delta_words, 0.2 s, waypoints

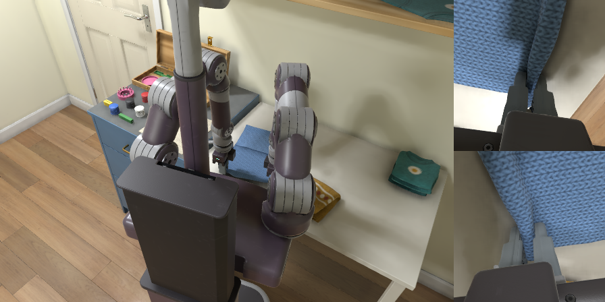R 187 976 878, 2 100 5, 38 -5 92, 14. L -10 976 944, 2 100 5, -38 5 -92, 9. Base. Camera 1751, 0 68 73, 100 0 0

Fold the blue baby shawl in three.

R right 1 down 3 away 2 close 6 L down 4 away 3 close 5 B500500500
